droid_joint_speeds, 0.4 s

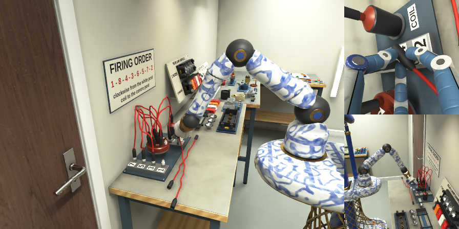R joints -10 47 -5 108 -93 40 -34, 611 -109 89, 44 -63 -63, -37 52 -77, 15, tips 0 -15 147, 14 7 149, -14 6 149. Torso joints 579. Base. Camera 271 894 623, 32 -87 -37, -94 -34 -3

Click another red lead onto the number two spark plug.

[-0.21, 0.25, -0.11, 0.03, -0.32, 0.38, 0.56, 1.00, 0.000, 0.000, 0.000, 0.000, 0.000, 0.000, 0.000, 0.000, 0.000, 0.000, 0.000, 0.000, 0.000]
